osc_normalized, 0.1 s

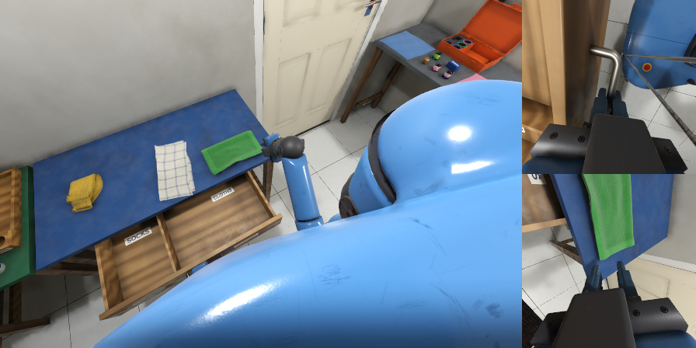R 490 -284 878, 64 0 -77, 77 0 64, 28. L 205 128 697, 22 1 -97, -97 0 -23, 12. Base. Camera 87 -31 1543, 41 -23 -88, -50 -87 0

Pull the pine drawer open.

[0.000, 0.000, 0.000, 0.000, 0.000, 0.000, 0.39, -0.002, -0.002, -0.003, 0.000, 0.000, 0.000, 0.99, 0.000, 0.000, 0.000]
